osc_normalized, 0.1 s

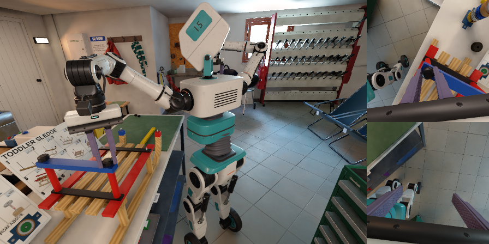R 321 -300 366, 0 0 -100, 0 -100 0, 128. L -146 608 301, 0 0 -100, 13 99 0, 29. Base. Camera -625 647 602, 76 -51 -40, -57 -82 -4

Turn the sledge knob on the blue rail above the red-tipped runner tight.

[0.000, 0.000, 0.000, 0.000, 0.000, 0.000, -1.00, 0.000, 0.000, 0.000, -0.001, 0.000, -0.308, 0.67, 0.000, 0.000, 0.000]
